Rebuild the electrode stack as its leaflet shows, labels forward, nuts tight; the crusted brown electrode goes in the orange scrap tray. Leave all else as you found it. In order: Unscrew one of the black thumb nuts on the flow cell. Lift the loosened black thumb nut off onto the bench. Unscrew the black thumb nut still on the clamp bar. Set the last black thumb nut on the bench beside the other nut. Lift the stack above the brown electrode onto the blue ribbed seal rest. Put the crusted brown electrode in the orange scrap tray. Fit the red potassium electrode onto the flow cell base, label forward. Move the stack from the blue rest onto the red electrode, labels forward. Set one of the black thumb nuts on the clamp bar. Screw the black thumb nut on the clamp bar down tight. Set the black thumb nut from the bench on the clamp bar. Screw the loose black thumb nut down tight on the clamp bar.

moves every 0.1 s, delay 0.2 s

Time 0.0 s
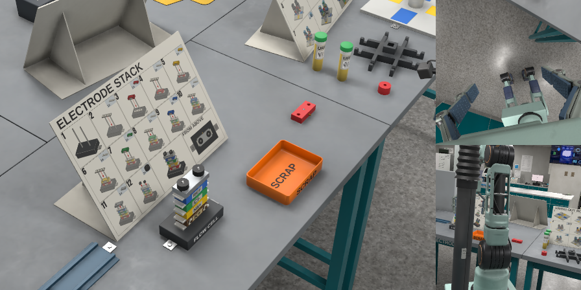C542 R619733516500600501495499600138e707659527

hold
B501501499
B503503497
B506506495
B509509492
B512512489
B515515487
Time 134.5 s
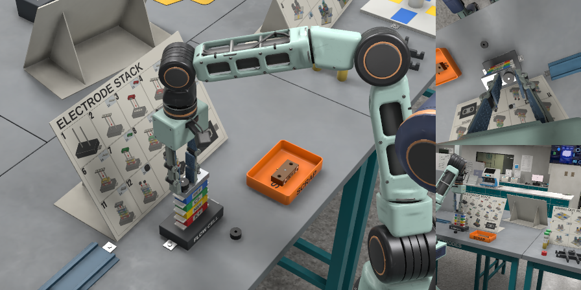C542 R486753511500600500439500421035e572670499

R500500500500519500500
R500501500500543500500
R500500500500554500500
R500500500500555500500
R501500500501555500500
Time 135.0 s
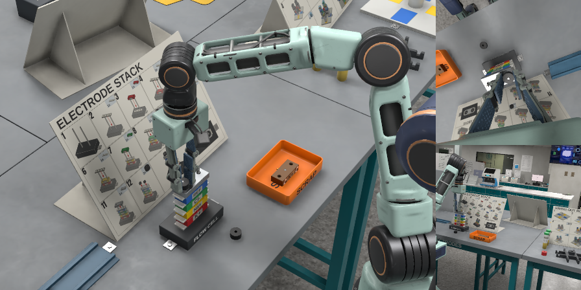C542 R486753511500600500423500437024e572669499

R501500500501555500500
R501500500500555500500
R501500500500555500500
R501500500500555500500
R501500500500554500500
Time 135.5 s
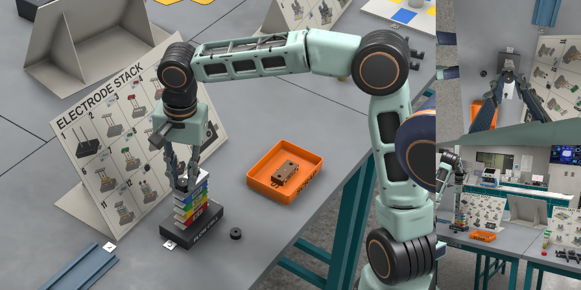C542 R486753511500600500406500535024e570666489

R501500500500555499500
R501500500500556499500e498499495
R502500500500555500500
R502500500500555500500
R502500500500555499500
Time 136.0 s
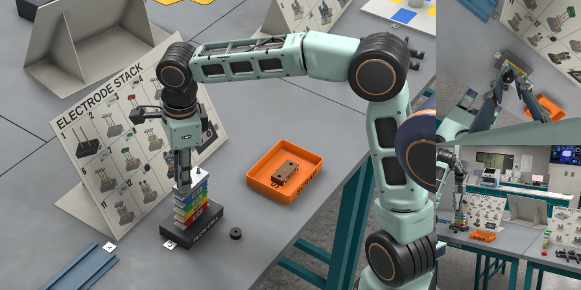C542 R486753511500600500484500599024e568665485

R502500500500555499500
R502500499500554499500
R502500499500555499500
R502500499500555499500
R501500499500555500500
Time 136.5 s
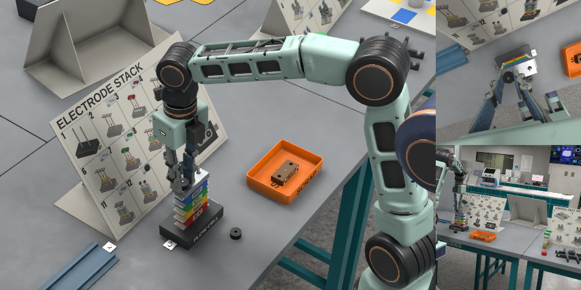C542 R486753511500600500577500564024e567664481

R501500499500556500500
R501500499500555500500
R501500499500555500500
R501500499500555500500
R501500499500555500500
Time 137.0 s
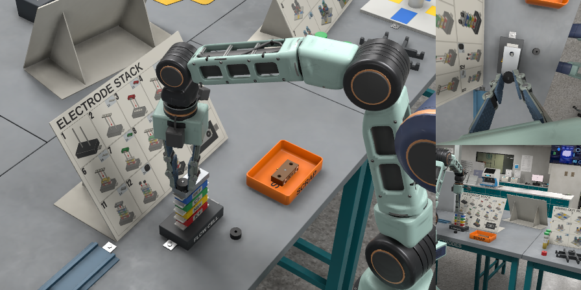C542 R486753511500600501594500466024e566664478

R501500499500555500500e500500500
R501500499500554500500
R501500500500551500500
R500500500500532500500
hold
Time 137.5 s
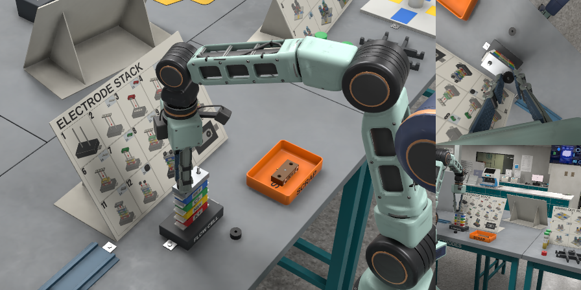C542 R486753511500600500510500401024e565663476

hold
R500500500500500500500
hold
R500500500500500500510
R500500500500498500500
R500500500500493500500
